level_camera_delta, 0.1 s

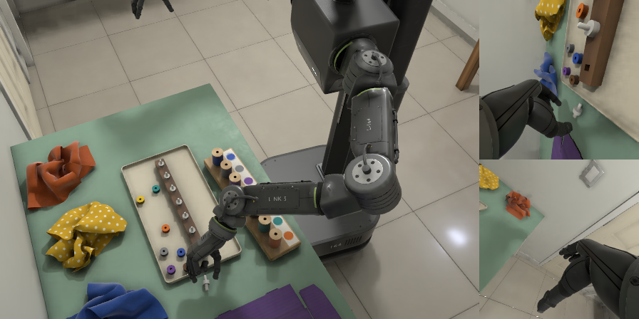R -247 817 1169, 0 100 0, -96 0 -29, 81, tips 13 -10 103, 18 89 104, 3 90 105, -11 90 102, -24 88 86. L -79 1023 445, 11 79 -60, 98 0 17, 22, tips 12 -15 104, 12 -63 105, 6 -36 62, -8 -34 55, -18 -33 50. Base. Camera 1065, 0 79 61, 100 0 0

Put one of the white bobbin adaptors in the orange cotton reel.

R500500500500500500500 L499509501500500500496t500495500i500505500m500500499r500500499l500500499 B500500500
